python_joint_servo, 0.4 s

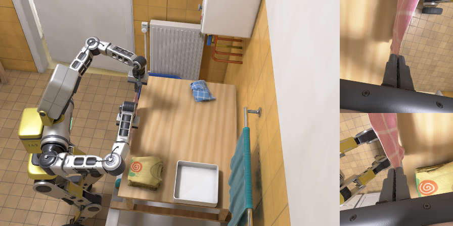R joints 102 15 -84 94 -73 96 2, 383 12 1010, -9 6 -99, 98 -17 -10, 2. L joints 127 54 -121 94 -65 93 -66, 436 304 1010, -10 -3 -99, -98 18 9, 2. Torso joints 359. Base. Camera 472 -1044 2484, 8 62 -78, 100 -7 4
right.servo_j([1.772, 0.254, -1.464, 1.639, -1.266, 1.669, 0.029])
right.gripper.move(0.002)
left.servo_j([2.209, 0.945, -2.109, 1.635, -1.138, 1.621, -1.158])
left.gripper.move(0.002)
torso.move(0.359)
base.move(0.000, 0.000, 0.000)

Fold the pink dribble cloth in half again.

right.servo_j([1.717, 0.245, -1.508, 1.572, -1.307, 1.655, -0.038])
left.servo_j([2.120, 0.881, -2.120, 1.568, -1.172, 1.568, -1.175])
